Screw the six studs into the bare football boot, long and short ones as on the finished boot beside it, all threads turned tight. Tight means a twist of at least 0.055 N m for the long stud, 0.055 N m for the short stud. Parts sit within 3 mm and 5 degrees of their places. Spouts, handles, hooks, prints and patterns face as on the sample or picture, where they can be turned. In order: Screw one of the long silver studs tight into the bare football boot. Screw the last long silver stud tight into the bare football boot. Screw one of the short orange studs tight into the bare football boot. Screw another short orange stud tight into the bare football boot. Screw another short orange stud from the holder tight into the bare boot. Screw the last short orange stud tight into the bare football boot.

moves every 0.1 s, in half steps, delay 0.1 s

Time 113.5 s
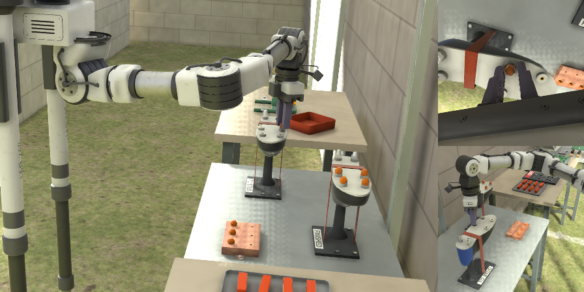C519 R549625652500600500541500409013e504580575

hold
hold
hold
R500500498498550500500
R500500498498598502500e498486500
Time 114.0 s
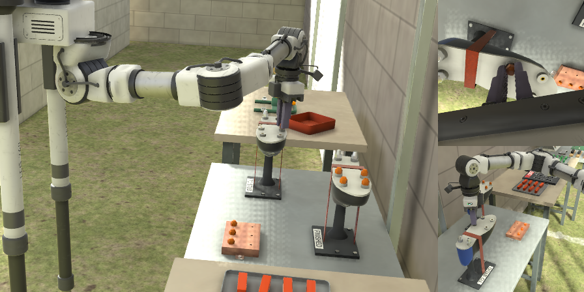C519 R549625652500600500539500408013e504580575

R500500498500624502500
R500500498500626502500e498482500
R500500498499626504500
R500500498499628504500
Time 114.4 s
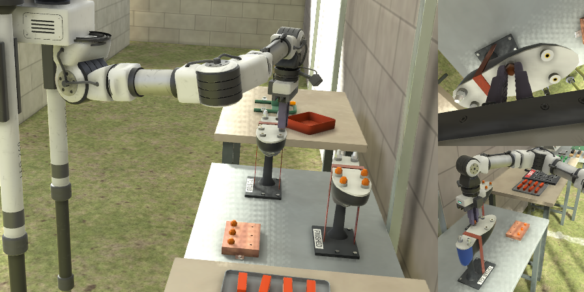C519 R549625652501600501458501409013e504578575

R500500498499628504500e500488502
R500500498499628504500
R500500498501626504500e498482502
R500500498501626504500
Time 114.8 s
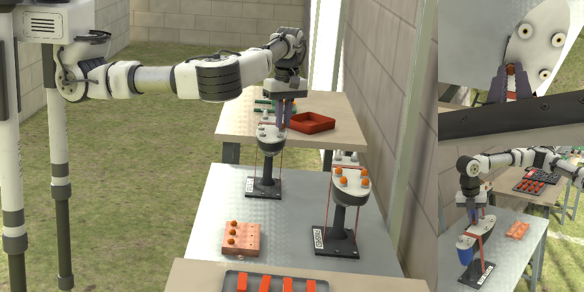C519 R549625652501600500401501484013e503575575

R500500498501628504500e498482502
R500500500501628504500
R500500500503628505500e498482502
R500500500503626505500
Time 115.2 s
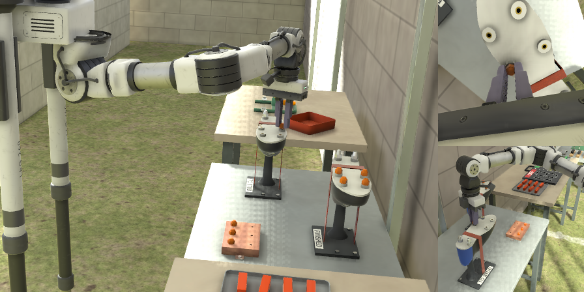C519 R549625652501600499424502565013e503571575

R500500498504626503500e494480499
R500500500504626503500
R500500500504626503500e494480499
R500500500504626501500
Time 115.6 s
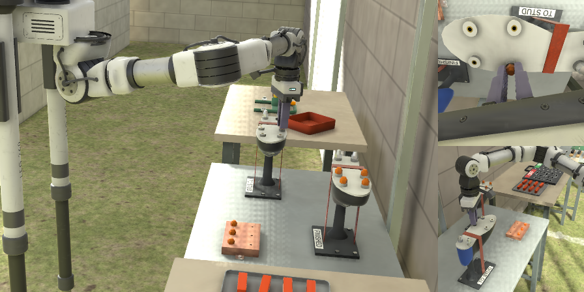C519 R549625652500600499501501600013e502567576

R500500500504626501500e492474499
R500500500504626501500
R500500500502626500500
R500500500502626500500e492476501
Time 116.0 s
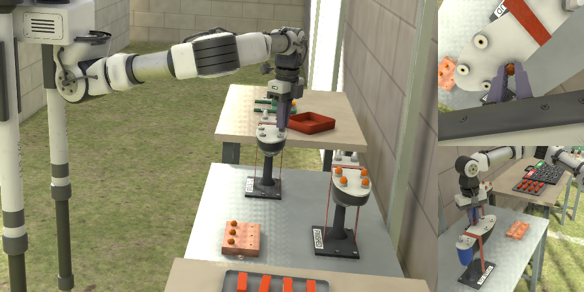C519 R549625652500600499577501564013e501562576

R500500500502626500500
R500500500502618500510e491470504
R500500500502578500509
R500500500502534500500
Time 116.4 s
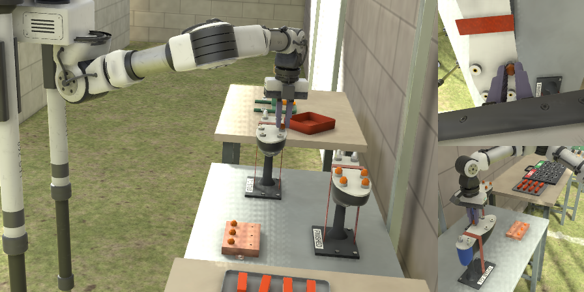C519 R549625652500600499600500494013e500557578

hold
hold
hold
hold
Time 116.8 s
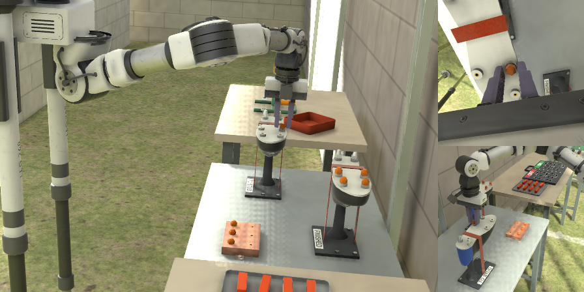C519 R549625652500600500600500491022e500557577

hold
R500500500500452498500
R500500500500402498500e507524495
R500500500500376498500
R502500498498374500500e505522495
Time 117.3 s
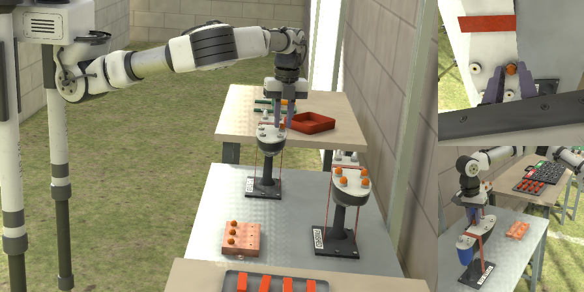C519 R549625652500600500595500532022e500561576

R500500500500374500500
R500500500500374498500e505524495
R500500500500374498500
R500500498498372498500e504518499
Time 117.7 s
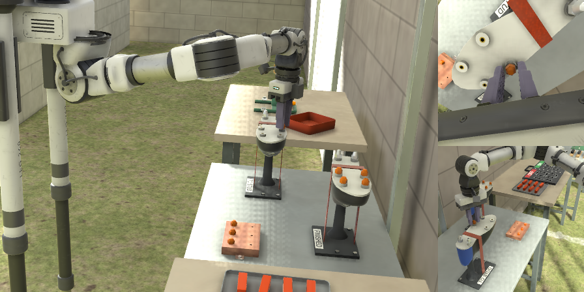C519 R549625652500600500537500593022e502566575

R500500500500372500500
R500500500500374500500e504520499
R500500500500374500500
R500500500500374498500e502514498
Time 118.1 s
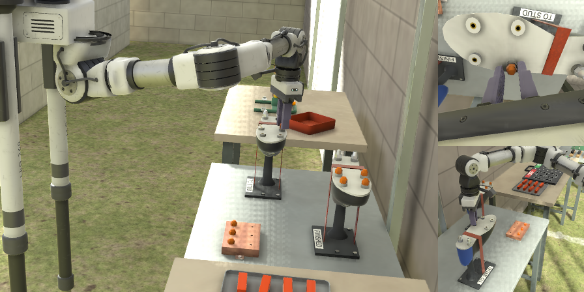C519 R549625652500600500452500588022e503571575

R500500500500374498500
R500500500500374498500e502510500
R500500500500372498500
R500500500500372498500e502516498
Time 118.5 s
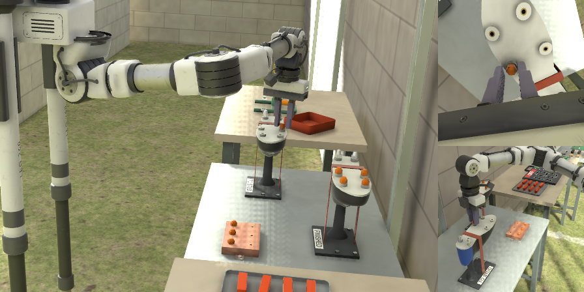C519 R549625652500600500402500520022e503574575

R500500500500374498500
R500500500498374498500e504512503
R500502500498374498500e502508502
R500500500500374498500
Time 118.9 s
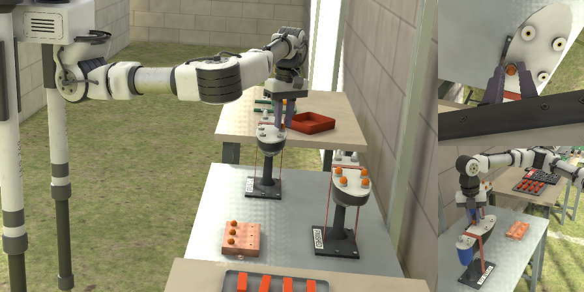C519 R549625652500600500422500437022e504577575

R500500500500374500500e500512498
R500500500500374500500
R500500500500372498500e503506505
R500502500500380498478
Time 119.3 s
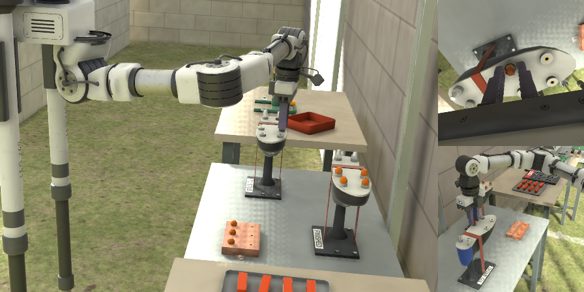C519 R549625652500600500487500401022e504578575

R500500500500422498500
R500500502500468500500
R500498500500494500500
hold
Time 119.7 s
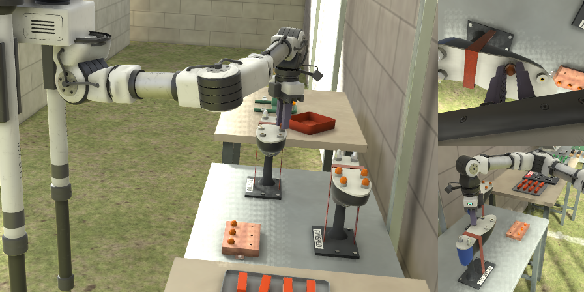C519 R549625652500600500542500409013e504580575

hold
hold
hold
R500500498500550500500e498490498
R500500498500598502500
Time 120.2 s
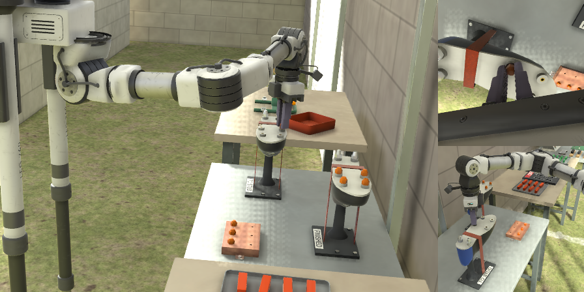C519 R549625652500600501533500406013e504580575

R500500498500626502500e498482500
R500500498500628502500
R500498498500628502500
R500498498499628504500e500488502
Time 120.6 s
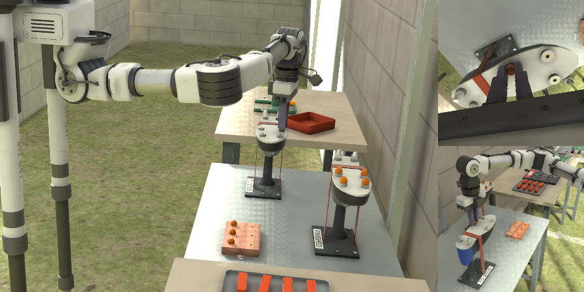C519 R549625652501600500460501408013e504578575

R500498498499628504500
R500498498501628504500e498486500
R500498498501626504500e498484502
R500498498501626504500
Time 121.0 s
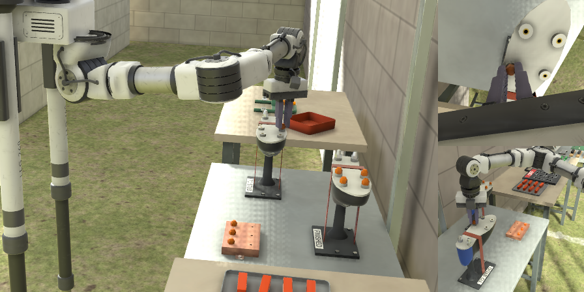C519 R549625652501600500402501482013e503575575

R500498498501628504500e496482499
R500498500501628504500
R500498500501628504500e498482502
R500498500502628502500
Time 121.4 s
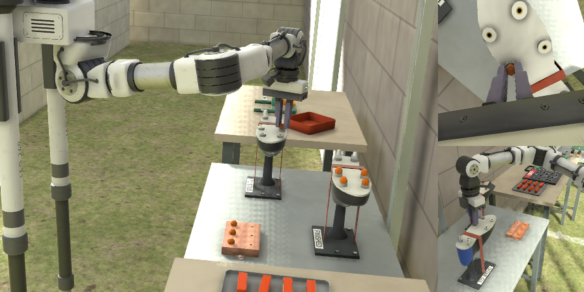C519 R549625652501600499423501564013e503571575

R500498498504628503500e496482499
R500498498504626503500
R500498500504626503500e494480499
R500498500504626503500
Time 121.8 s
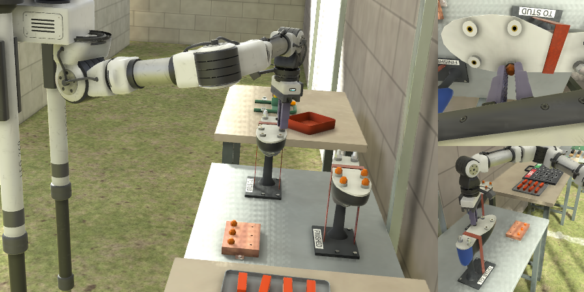C519 R549625652501600499500501600013e502567576

R500498500504628503500e494476501
R500498500504628501500
R500498500502626500500e492474501
R500498500502626500500
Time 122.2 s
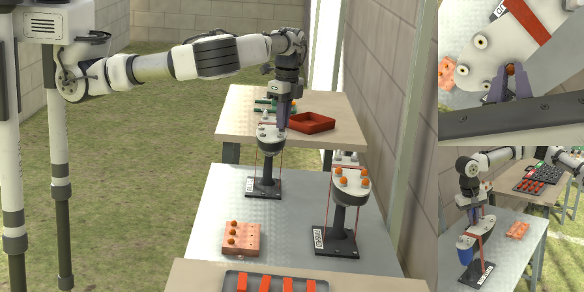C519 R549625652500600499569501572013e501564576

R500498500502626500500e489468502
R500498500502620500510
R500498500502578500509
R500498500502534500500
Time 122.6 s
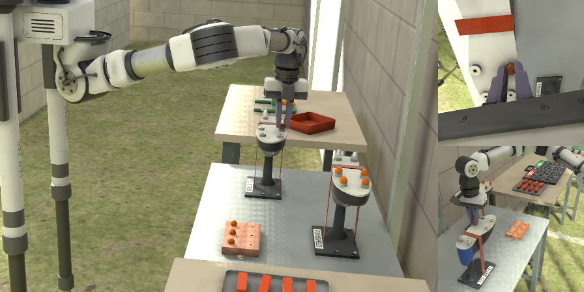C519 R549625652500600499600500494013e500558577

hold
hold
hold
R500500500500450500500e503510496
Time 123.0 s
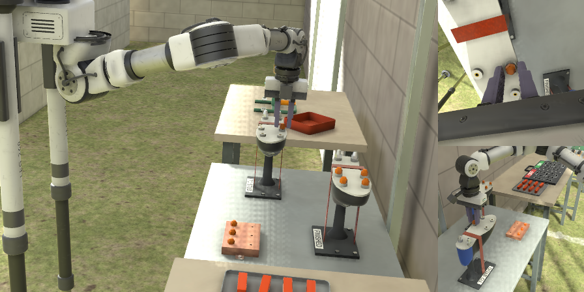C519 R549625652500600500600500491022e500558577

R500500500500402500500
R500500500500376498500e507530493
R500502498500374498500e505526493
R500500498500372498500
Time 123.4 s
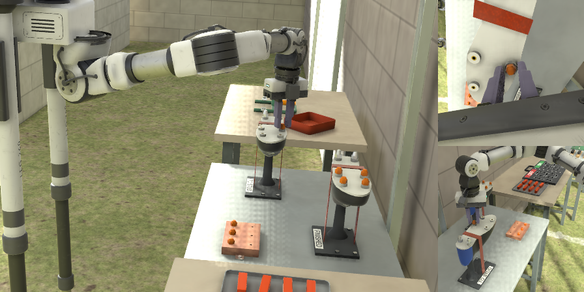C519 R549625652500600500586500552022e501562576

R500500500500374500500e505526495
R500502500500374500500e505524497
R500500500500374498500
R500500500500372498500e504518499
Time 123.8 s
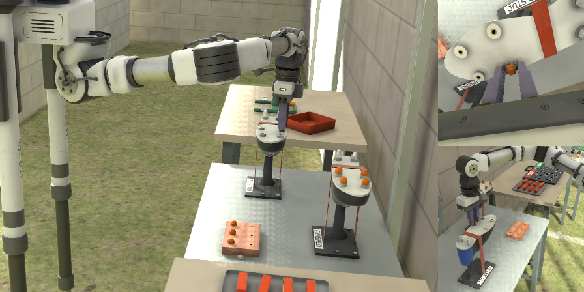C519 R549625652500600500515500599022e502567575

R500500500498374498500
R500500500498374500500e504516501
R500500500500374500500
R502502500500374500500e502516498
